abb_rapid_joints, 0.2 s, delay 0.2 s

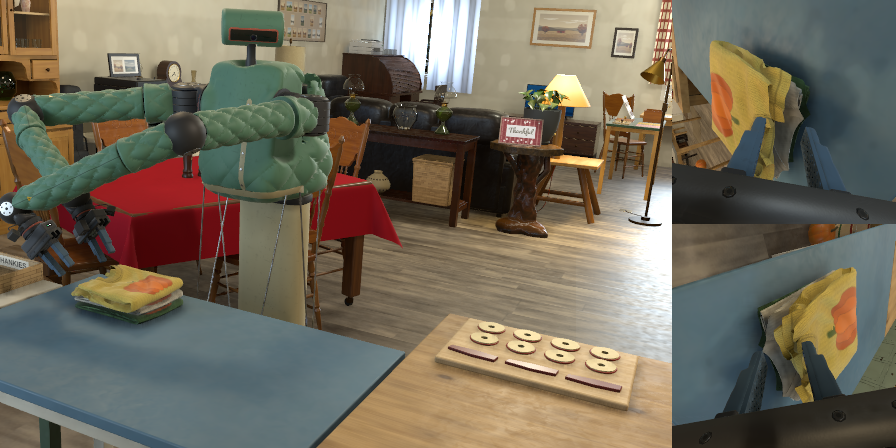R joints 85 52 -112 117 92 -24 59, 672 -89 102, 14 70 -70, 0 70 71, 37. L joints 90 -6 -122 61 95 -107 -113, 825 -91 102, -13 70 -70, 0 -70 -71, 38. Torso joints 743. Base. Camera 2170 1348 746, -87 -41 -25, -44 89 6
T_ROB_R: MoveAbsJ [84.7,51.9,-111.6,116.8,92.0,-24.5,58.7], vmax, fine, tool0;
T_ROB_R: g_MoveTo 37.2;
T_ROB_L: MoveAbsJ [90.3,-6.5,-121.7,60.6,94.5,-106.6,-112.6], vmax, fine, tool0;
T_ROB_L: g_MoveTo 37.5;
Set_torso [742.9];
Set_base [0.0,0.0,0.0];

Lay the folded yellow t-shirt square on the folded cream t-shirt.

T_ROB_R: MoveAbsJ [91.0,51.8,-112.5,120.3,85.1,-33.7,68.8], vmax, fine, tool0;
T_ROB_R: g_MoveTo 61.3;
T_ROB_L: MoveAbsJ [92.6,-2.8,-116.4,64.6,95.9,-103.9,-112.8], vmax, fine, tool0;
T_ROB_L: g_MoveTo 61.5;
